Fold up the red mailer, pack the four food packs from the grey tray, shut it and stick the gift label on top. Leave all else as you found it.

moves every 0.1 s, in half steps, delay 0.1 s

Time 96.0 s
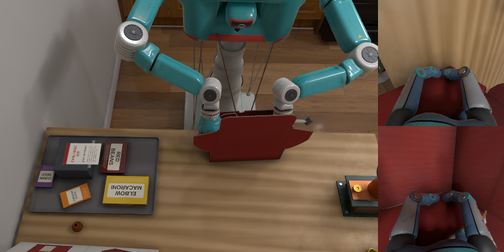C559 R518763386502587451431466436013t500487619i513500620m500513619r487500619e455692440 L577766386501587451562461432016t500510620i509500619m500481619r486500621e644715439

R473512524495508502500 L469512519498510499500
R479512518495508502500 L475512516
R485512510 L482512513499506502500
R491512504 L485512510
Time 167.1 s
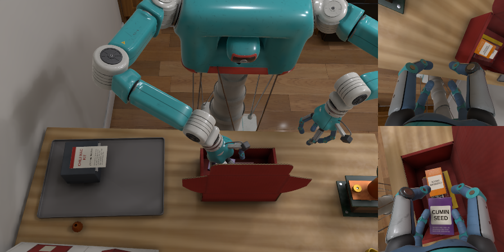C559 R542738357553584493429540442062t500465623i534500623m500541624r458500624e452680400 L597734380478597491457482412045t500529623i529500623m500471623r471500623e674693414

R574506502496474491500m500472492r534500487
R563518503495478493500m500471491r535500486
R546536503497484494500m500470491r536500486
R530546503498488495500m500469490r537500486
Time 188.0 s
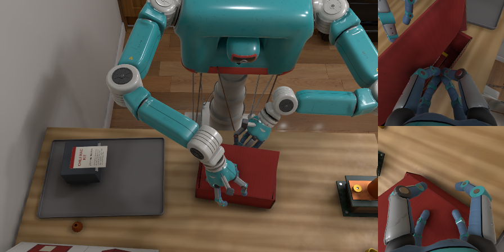C559 R531738337538589475418545536073t500457623i543500623m500543623r455500623e457693398 L541747375443573463419458542007t500510623i510500623m500490624r490500623e644704396

R499508506499500502500 L496492495486500504500
R498510508r491500500 L497494498485500503500
R500512509498498503500 L498496499482500504500i505500502
R500512509r492500500 L500498500482500504500i506500502
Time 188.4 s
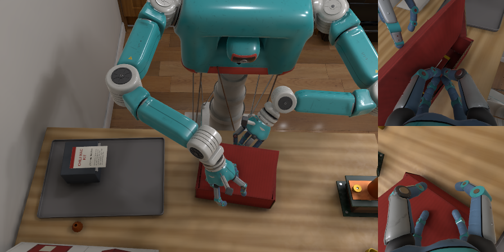C559 R531739337538589474418545536073t500457623i543500623m500543623r454500623e456693398 L541746374441567454421462547007t500510623i508500623m500490624r490500623e645707397

R500512509498498503500r492500500 L501500498483498502500
R500514509497500505500r492500500 L500498500
R500514509496500507500r492500500 L500496500497500501500i507500502
R498514508497500510500r493500501 L500494500
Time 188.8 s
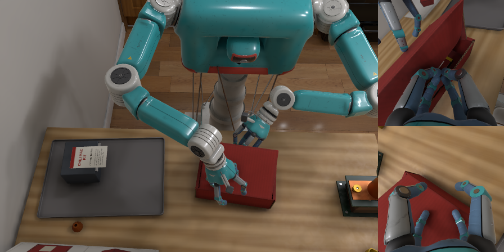C559 R531739338536589473418545536073t500457623i543500623m500543623r455500623e456693398 L541747375441562449421465550007t500510623i508500623m500490624r490500623e645710397

R498516508497498510500 L501494503
R499518511497498510500 L501494507i508500503e501494498
R497520510496500511500 L501494510
R497520510498500512500 L502494513503498499500
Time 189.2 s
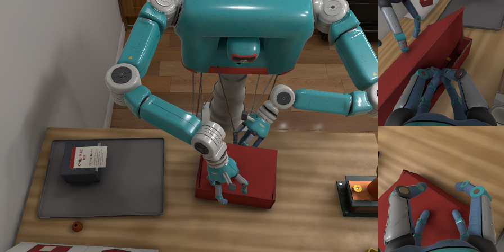C559 R532740339533590470417542536073t500457623i543500623m500543623r457500623e457692398 L541747376440562450421465550007t500510623i508500622m500490624r490500623e645710397

R497520510498500512500 L504494514505498498500i509500504
R496520507496500511500 L503492515510500499500
R496522507496500511500 L506492517512500500500
R497522510495500513500 L514488519513500498500i507500502
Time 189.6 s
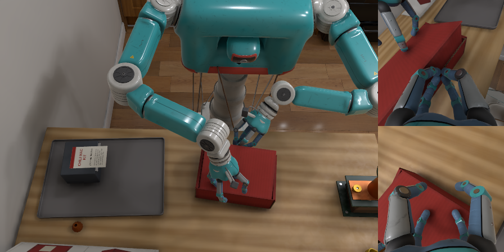C559 R532742340527591468415538536072t500457623i543500623m500542623r456500623e458692398 L542746380441565453421463548007t500510623i512500625m500490624r490500623e646709397

R500520509495500513500m500504500 L522486522515500497500i503500501
R502518508496500511500m500506501 L529482521515500497500i496500498
R502518508497502510500m500508501r496500500 L535480519515500497500i494500498
R502518508498502508500m500509501r497500500 L537478516517500498500i494500498
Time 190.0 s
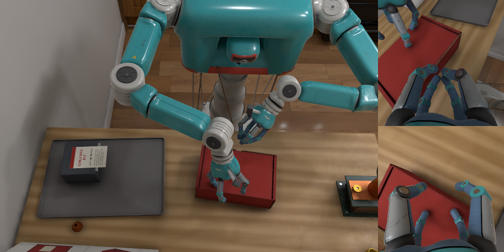C559 R531744341519592465412532536068t500457623i543500623m500538622r453500623e460690397 L547744385442571460420460544007t500510623i515500625m500490624r490500623e651703399

R502520505498500508500m500510501r497500500 L539480513517500498500
R500520504m500511501r496500501 L537482503518498496500i498500499e535462515
R498518503m500511501r496500501 L534484496518498496500e524460514
R496500503m500512502r496500502 L532484488519494495500
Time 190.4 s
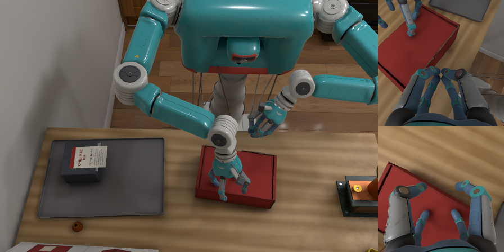C559 R532744342516592464411529536069t500457623i543500623m500540622r456500622e461690397 L557740387444578471418455536007t500510623i510500623m500490624r490500623e659695402

R496480503t500498500i502500500m500514502r494500502 L532484484519490495500
R495456502m500514501 L533482477522486494500
R494442506t500495500i505500500m500506499r498500499 L532482475523484492500
R483442514t500489500i511500500m500506499r493500499 L533482470521480491500
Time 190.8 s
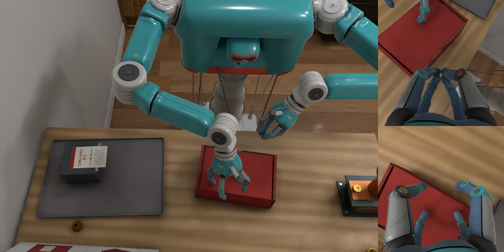C559 R531738342515592464411529536084t500455623i545500623m500553624r450500624e460686397 L563737382450584478414455523007t500510623i510500623m500490624r490500623e662690404

R466446520t500493500i507500500m500499499r497500499 L534484464522476489500
R452448528t500488500i512500500m500507500r490500500 L532484458522476489500
R447454534t500484500i517500500m500514500r484500500 L530484459522476489500
R466470524t500482500i519500500m500518500r482500500 L519488474513484493500
